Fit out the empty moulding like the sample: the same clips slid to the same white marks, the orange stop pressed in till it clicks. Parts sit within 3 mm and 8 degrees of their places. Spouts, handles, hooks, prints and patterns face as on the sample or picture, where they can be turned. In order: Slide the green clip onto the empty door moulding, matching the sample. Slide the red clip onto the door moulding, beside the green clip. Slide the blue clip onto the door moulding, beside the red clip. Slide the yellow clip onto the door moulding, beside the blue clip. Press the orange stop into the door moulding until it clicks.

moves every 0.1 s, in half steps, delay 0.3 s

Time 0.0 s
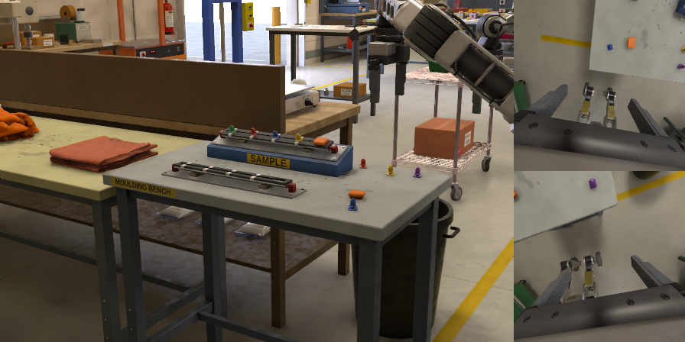C516 R653592692500600500562500578110e725532689 L577573635500600500562500578110e583531564

hold
B500500502
B500500509
B500500518
B500500527
L499500498 B500500536
R497500499 L499500498 B500500544
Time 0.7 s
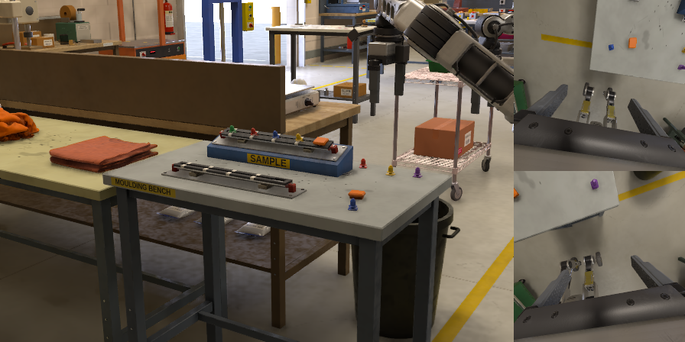C516 R651592691500600500561500579110e724532689 L576573633500600500561500579110e583531563

B500500551
L499500498 B500500558
B500500564
B500500569
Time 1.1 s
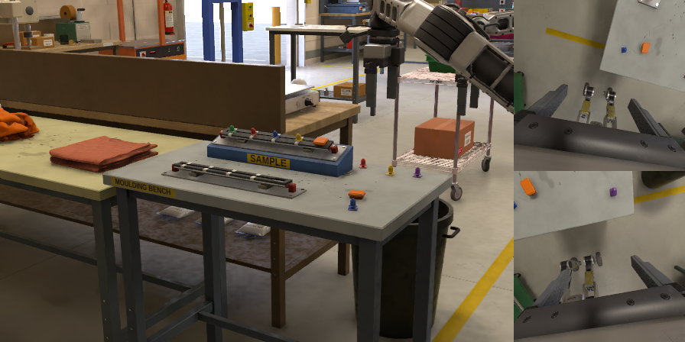C516 R638592687500600500551500586110e712532693 L570573620500600500551500586110e585531552

B500500574
B500500577
R499500498 B500500579
B500500581
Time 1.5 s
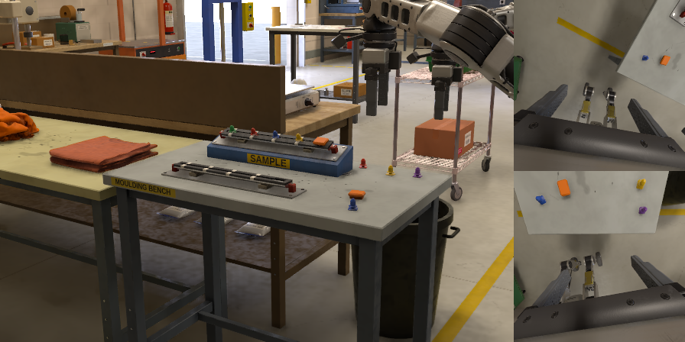C516 R618592676500600500533500594110e690532696 L564573597500600500533500594110e592531534

B500500582
B500500581
B500500578
B500500576
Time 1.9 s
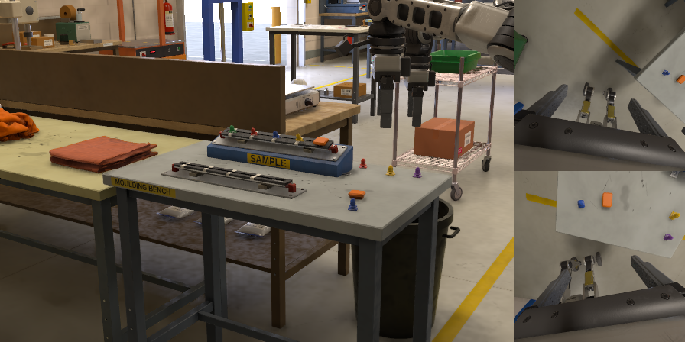C516 R596592657500600500509500600110e662532694 L564573567500600500509500600110e605531514

B500500572
B500500568
B500500562
R501500502 B500500556
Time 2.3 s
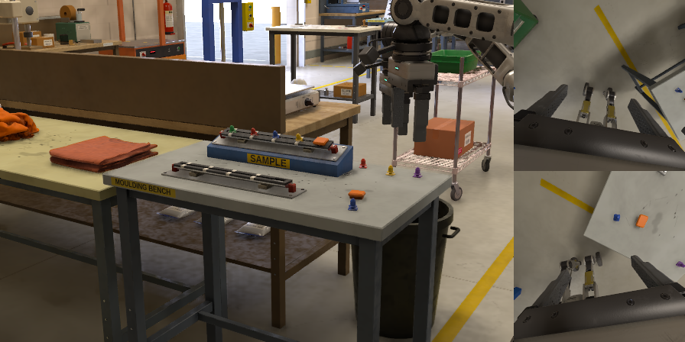C516 R579592631500600500483500599110e629532683 L571573536500600500483500599110e628531494

B500500549
B500500541
B500500533
B500500524
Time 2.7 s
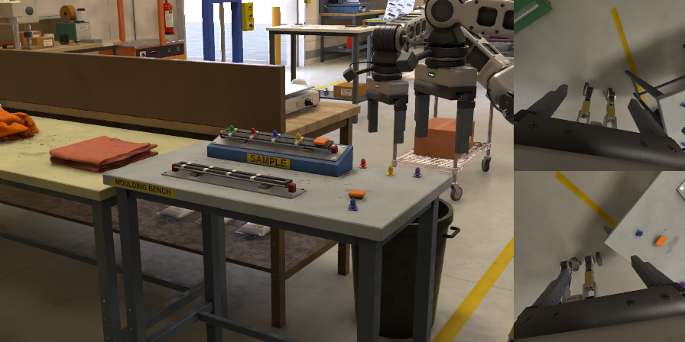C516 R572592614500600500468500595110e615532675 L579573519500600500468500595110e640531487

R499500503 L499500503 B500500515
B500500507
B506500504
R501500502 B518500507
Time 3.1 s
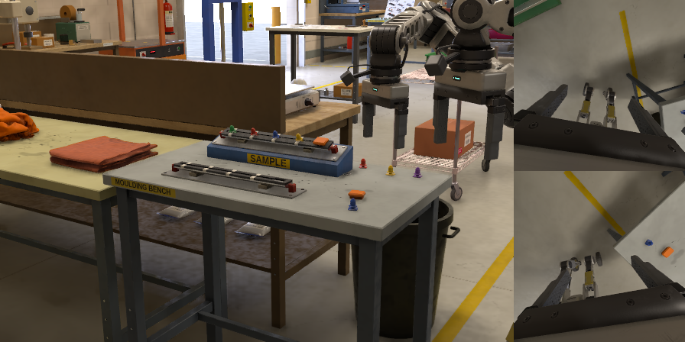C516 R569592604500600500459500591110e606532667 L585573510500600500459500591110e650531483

B531500513
L494504497 B543501519
B552501523
R498500496 B559501526
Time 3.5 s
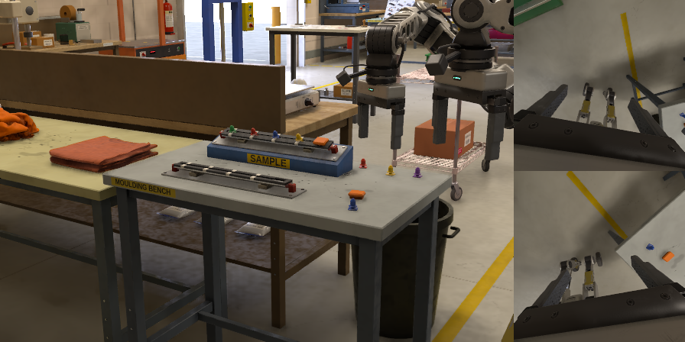C516 R563592599500600500457500590110e597532662 L581573505500600500457500590110e647531479

B562502528
B562502528
L501500497 B558502526
B552501523
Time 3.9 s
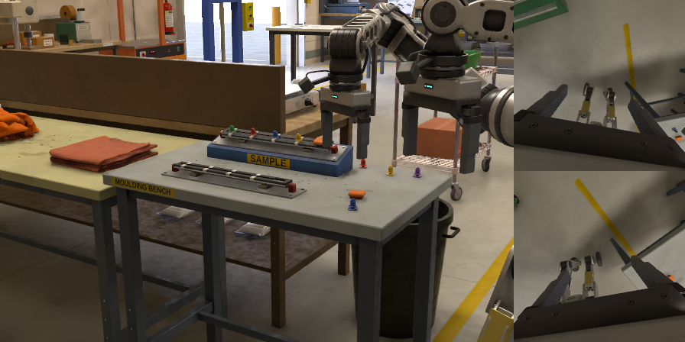C516 R539592578500600500450500587110e568532644 L564573486500600500450500586110e633531466

B544501520
B533500515
B520500509
L503498505 B508500503
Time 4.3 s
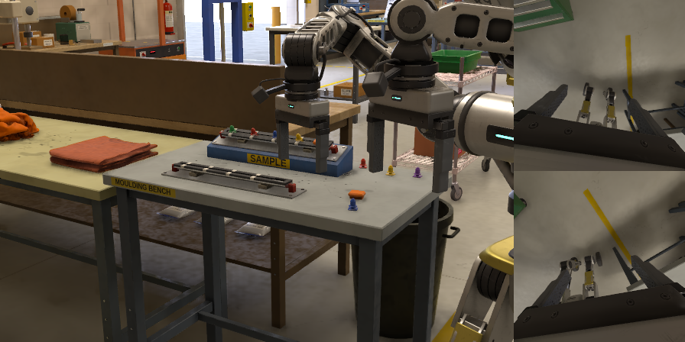C516 R520592559500600500444500583110e548532629 L551573469500600500444500583110e622531455

B503500497
B505500492
B510500486
R497502499 B516500481
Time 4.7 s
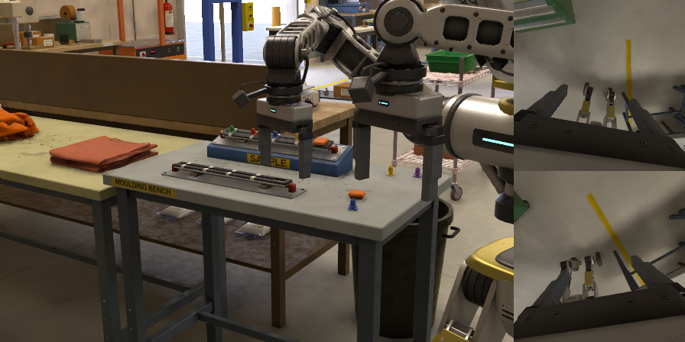C516 R514592552500600500443500582110e537532620 L547573463500600500443500582110e617531448

L499500498 B521500476
R499500503 B525499470
L498500501 B529499465
B532499460
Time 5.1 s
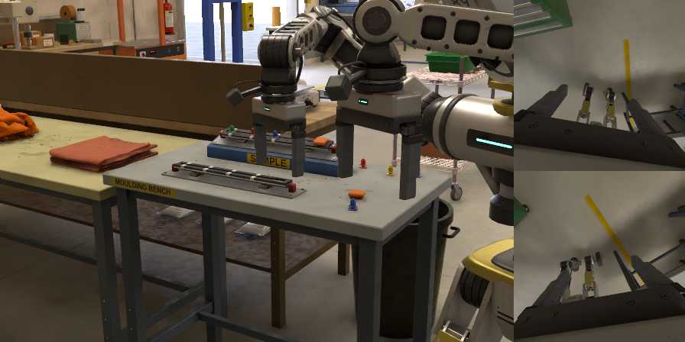C516 R509592555500600500447500585110e536532622 L537573464500600500447500585110e606531446

B536499456
B540498451
B544498446
B547497442
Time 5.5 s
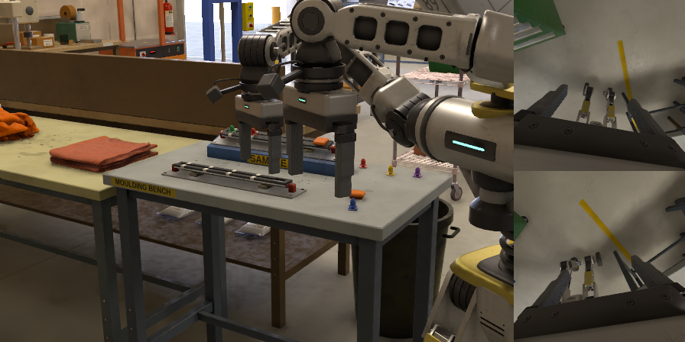C516 R501592562500600500456500590110e535532625 L519573468500600500456500590110e589531443

L498502501 B550497439
B552497435
L498500501 B555497431
R501500502 B558496428
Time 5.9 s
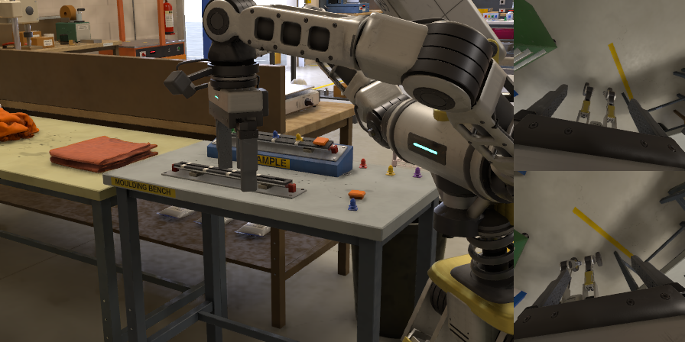C516 R488592573500600500472500596110e532532630 L490573478500600500472500596110e556531442

B561495425
B563495423
B564495421
B565495419
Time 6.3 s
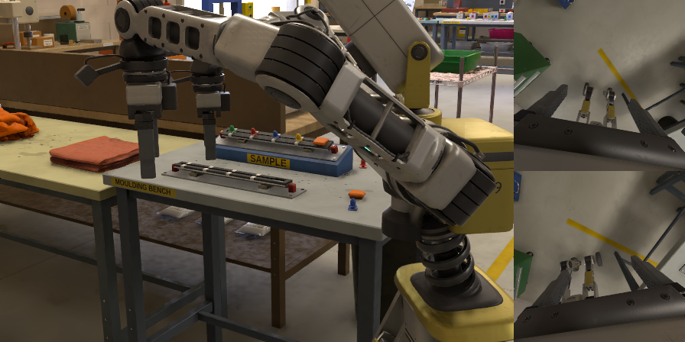C516 R475592591500600500493500600110e530532637 L457573497500600500493500600110e515531448

L501500502 B567495417
B568495415
B569495414
B569495414
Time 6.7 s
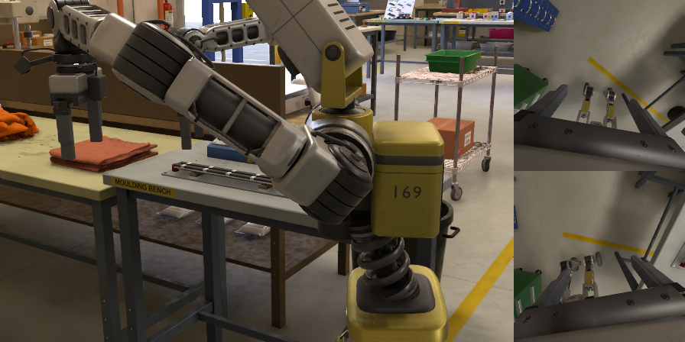C516 R464592618500600500520500598110e529532647 L421573532500600500520500598110e458531472

B569494415
B569494415
B569495415
B568495416
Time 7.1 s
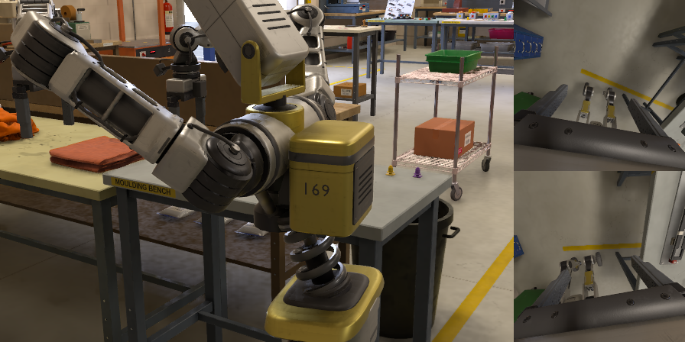C516 R460592641500600500542500591110e531532654 L399573568500600500542500591110e426531496

B567495417
B565495418
B564495420
B562495423
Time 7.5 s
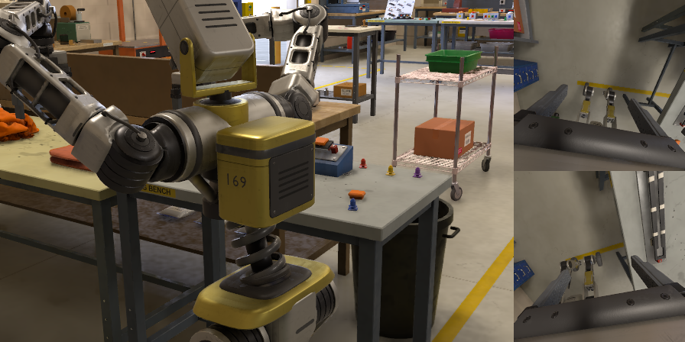C516 R463592668500600500564500577110e534532662 L385573613500600500564500577110e393531537

B560496426
B558496428
B556497431
B553497435
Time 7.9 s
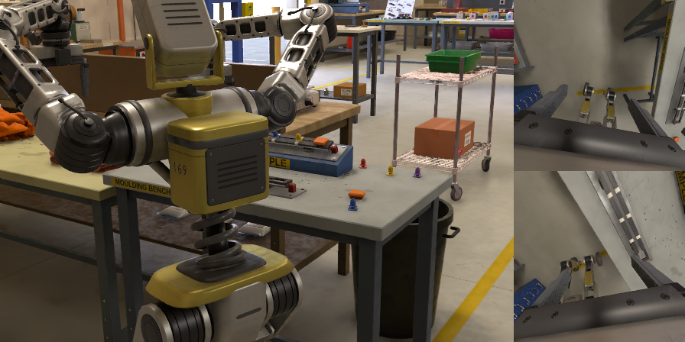C516 R473592694500600500582500557110e541532670 L383573662500600500582500557110e369531592

B550497439
B546497442
B543498446
B539498451
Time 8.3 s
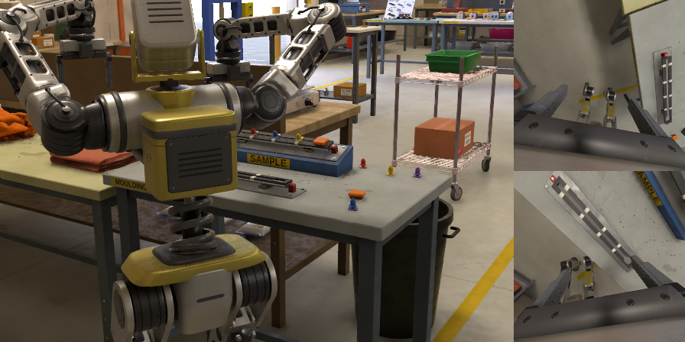C516 R485592712500600500592500540110e547532675 L390573698500600500592500540110e362531633

L497500499 B536499456
R500500500 B532499461
B528499465
B524499470
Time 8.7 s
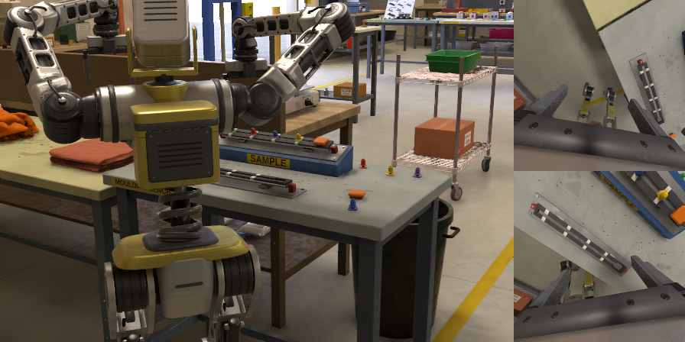C516 R495592722500600500596500527110e551532676 L400573721500600500596500527110e362531657

R499500498 B520500476
B515500481
B511500486
R500500500 L498498496 B507500492
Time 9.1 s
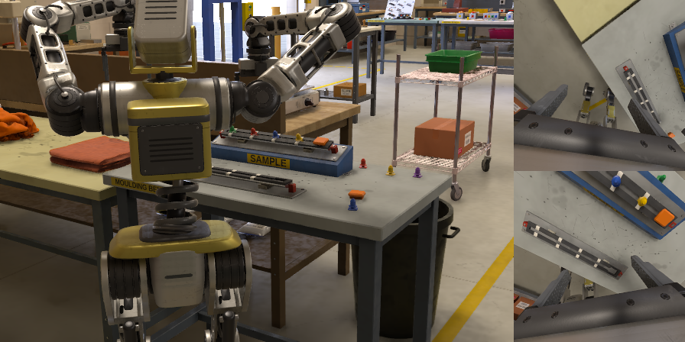C516 R504592729500600500599500516110e555532678 L409573739500600500599500516110e365531682

hold
hold
R499498498
hold
